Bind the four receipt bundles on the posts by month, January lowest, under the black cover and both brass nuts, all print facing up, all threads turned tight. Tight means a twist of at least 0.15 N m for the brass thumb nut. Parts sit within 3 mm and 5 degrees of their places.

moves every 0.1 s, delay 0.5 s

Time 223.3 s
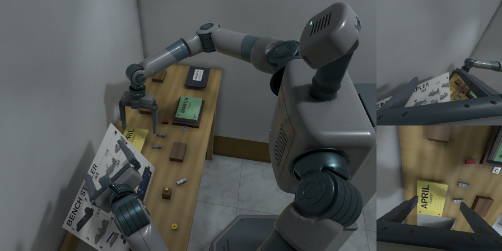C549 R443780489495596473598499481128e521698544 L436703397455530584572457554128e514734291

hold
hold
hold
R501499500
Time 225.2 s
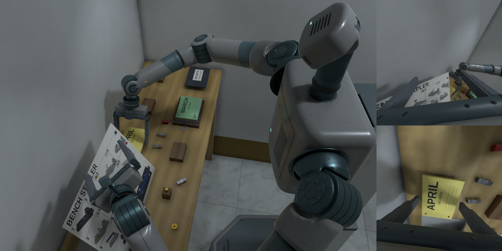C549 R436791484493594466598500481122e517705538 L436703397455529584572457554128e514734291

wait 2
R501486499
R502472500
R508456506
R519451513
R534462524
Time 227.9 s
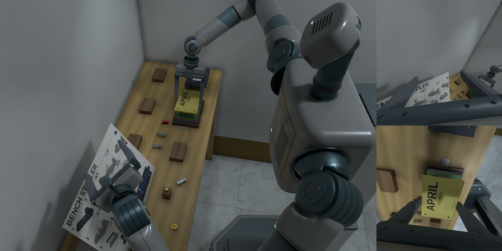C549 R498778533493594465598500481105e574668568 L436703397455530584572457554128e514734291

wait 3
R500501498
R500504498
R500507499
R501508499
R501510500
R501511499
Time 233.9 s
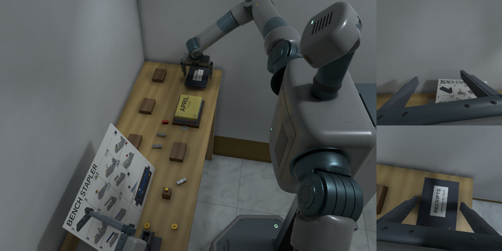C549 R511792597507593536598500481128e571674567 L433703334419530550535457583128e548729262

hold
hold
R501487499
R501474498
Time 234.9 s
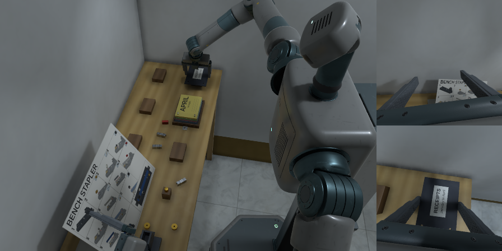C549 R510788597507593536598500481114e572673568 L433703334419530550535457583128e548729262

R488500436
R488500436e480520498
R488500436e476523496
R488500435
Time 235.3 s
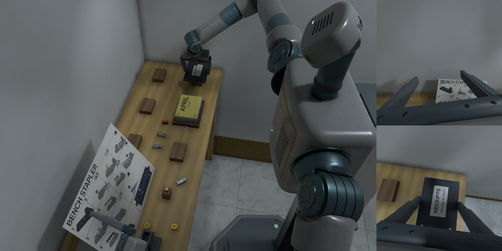C549 R509776586507593536598500481114e575666568 L433703334419530550535457583128e548729262

R488500433
R489501438
R491503449
R494506463
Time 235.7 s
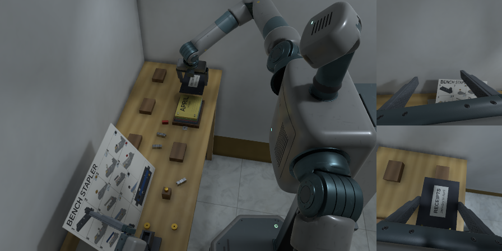C549 R505777565507593536598500481114e570672568 L433703334419530550535457583128e548729262

R497505479
hold
hold
hold
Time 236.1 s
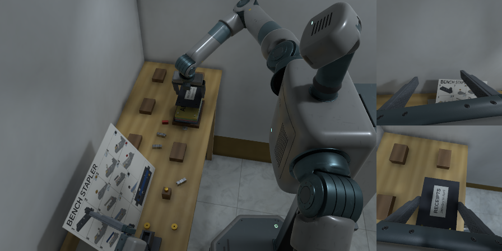C549 R500777543507593536598500481114e561681565 L433703334419530550535457583128e548730262

hold
hold
R501499500
R501500501
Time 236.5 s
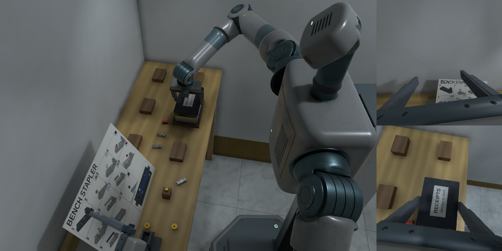C549 R499779536507593536598500481114e555686563 L433703334419530550536457583128e548729262

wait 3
R501502500
R501505499
R501508499
R501509499
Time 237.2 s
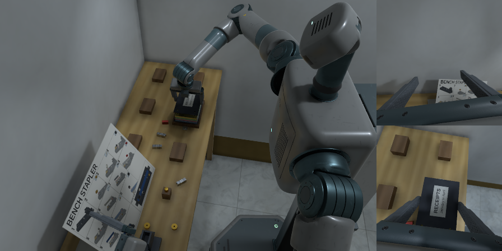C549 R499779536507593536598500481114e556686563 L433703334419530550535457583128e548729262

R501512500
R501514500
R501511500
hold
hold
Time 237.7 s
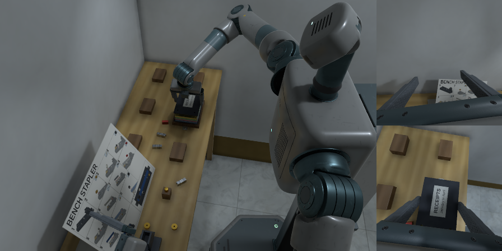C549 R499781536507593536598500481114e555687563 L433703334419530550535457583128e548729262

hold
R501499499500500500515
hold
hold
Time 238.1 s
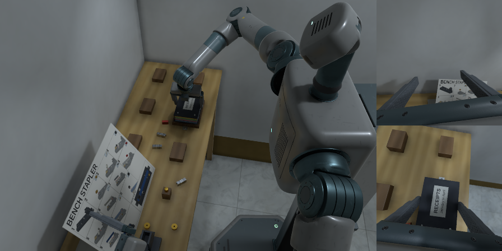C549 R499785536507593536598500481114e555689562 L433703334419530550535457583128e548729262

hold
R501497500
R501486500
R500473497499500501500
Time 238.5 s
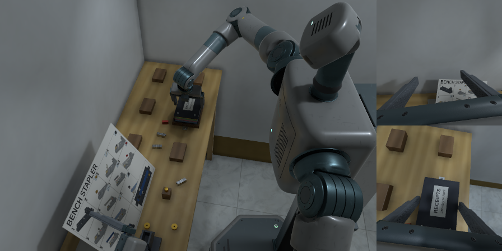C549 R499785536507593536598500481128e555689562 L433703334419530550536457583128e548729262

R495465483497498504500
R489466466494496508500
R483477448491494512500
R479488438489492514500
R478496431488491515500
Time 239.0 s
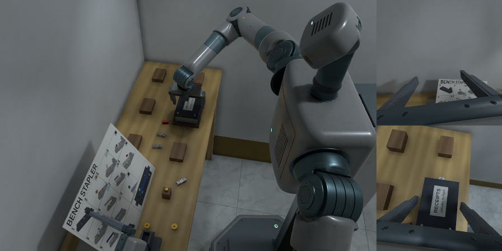C549 R499783536507593535598500481128e555689562 L433703334419530550535457583128e548729262

R478499429488491515460
R481499428489492514460e479523488
R484499428490493511460e474527484
R489499428492493508460e468531479
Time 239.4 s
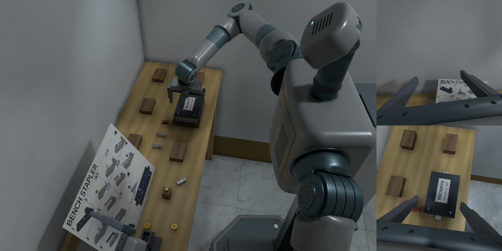C549 R495773524496596529599508486128e556686563 L433703334419530550536457583128e548729262

R492499428493493505460
R495499428494493503460
R497499428494493501472
R498499428495493500500
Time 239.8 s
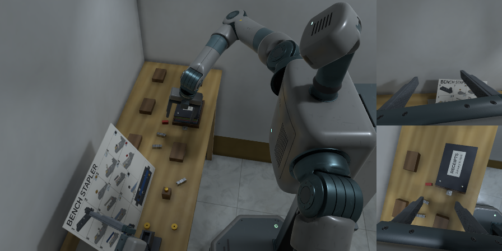C549 R488773500478596515597523493088e551692560 L433703334419530550535457583128e548730262

R498499428495494500500
R498499428496494500500
R498499429496494500500
R499499429496494499500e459526445
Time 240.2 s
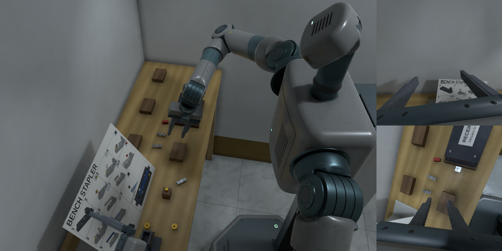C549 R485773476472596505596529499046e539703552 L433703334419530550535457583128e548729262

R499500430497494498500e460522442
R500500430499494496500e457516437
R501499430501494493500e451503434
R502499431502494491500e447489432
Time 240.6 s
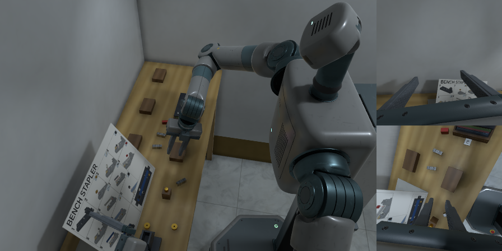C549 R484773452472596498596528505037e525716537 L433703334419530550535457583128e548729262

R502499432503494489500e448482430
R503500432504494488500e456483428
R504501433504494488500e461480427
R504508437504494489500e472485431
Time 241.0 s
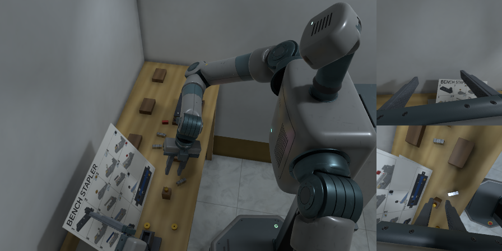C549 R484773428475597494596526511037e511724518 L433703334419530550535457583128e548729262

R503517444503495490500
R502525462501496493500
R502528480500498496500
R502521494
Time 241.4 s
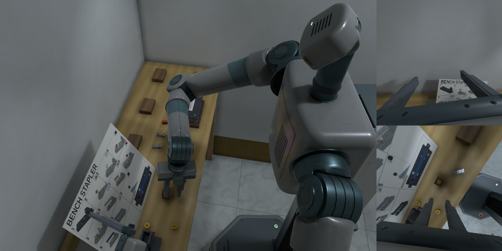C549 R484774404488599497598512518037e494720493 L433703334419530550535457583128e548730262

R501511500
R501503501
hold
hold
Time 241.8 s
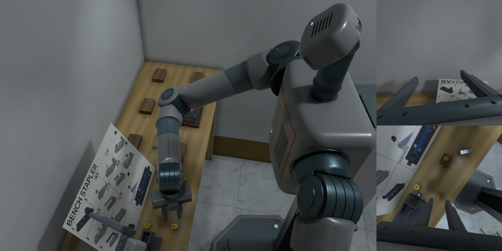C549 R485780386499600501597500524037e487718472 L433703333419530550535457583128e548729262

hold
hold
hold
R501499502
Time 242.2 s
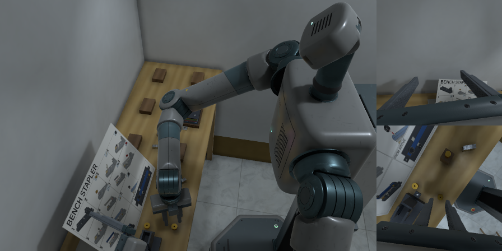C549 R485784385500600500597500524037e489720470 L433703334419530550536457583128e548729262

hold
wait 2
R502511502
R503523503
R503530504
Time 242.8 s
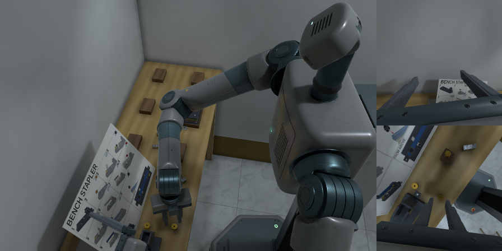C549 R485784385500600500597500524037e489720470 L433703334419530550535457583128e548729262

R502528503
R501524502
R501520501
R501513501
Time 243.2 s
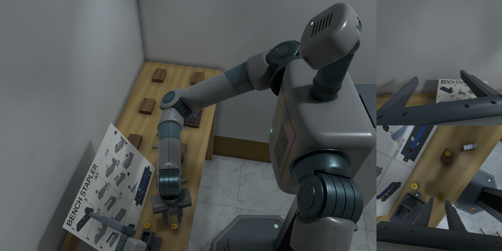C549 R485786386500600500597500524037e489720471 L433703334419530550536457583128e548729262

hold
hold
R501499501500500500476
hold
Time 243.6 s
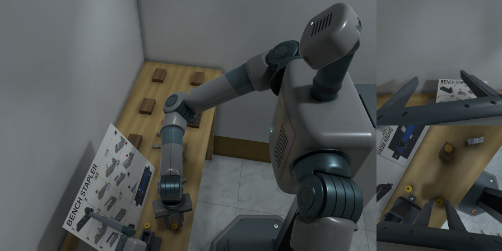C549 R486796386500600500597500524037e492725471 L433703334419530550535457583128e548729262

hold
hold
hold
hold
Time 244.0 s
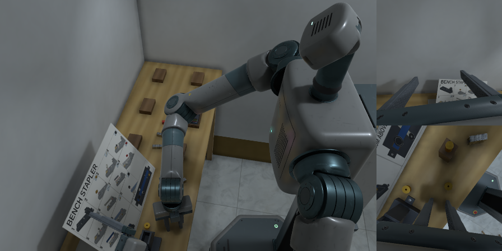C549 R486798387500600500597500524037e493726471 L433703334419530550536457583128e548729262

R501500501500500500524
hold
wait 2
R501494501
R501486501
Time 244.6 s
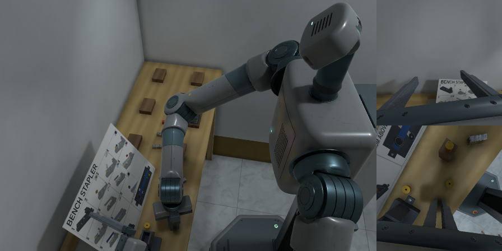C549 R486798387500600500597500524013e493726471 L433703334419530550535457583128e548729262

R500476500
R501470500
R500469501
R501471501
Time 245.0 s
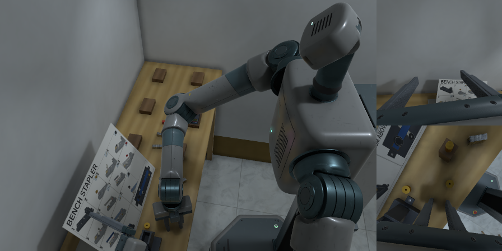C549 R486798387500600500597500524037e493726471 L433703334419530550535457583128e548729262

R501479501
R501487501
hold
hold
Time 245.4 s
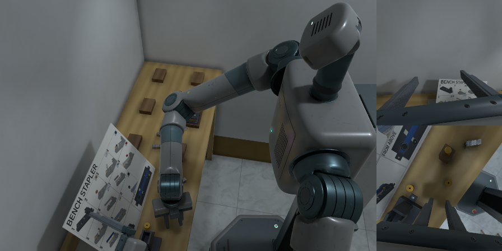C549 R486791386500600500597500524037e491723471 L433703334419530550536457583128e548729262

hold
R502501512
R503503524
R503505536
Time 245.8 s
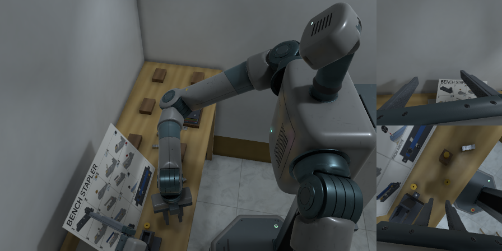C549 R486784386500600500597500524037e489720471 L433703334419530550536457583128e548729262

R504507540
R503509535
R503511527
R502513516
R502516508
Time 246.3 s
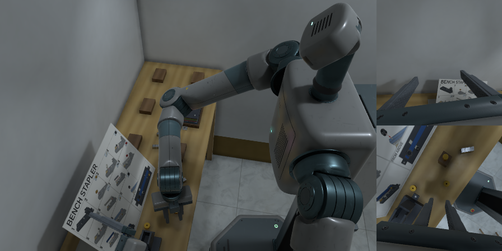C549 R486784389500600500597500524037e489720474 L433703334419530550536457583128e548729262

R501518503
R501518501
R501518501e507511499
R501516500
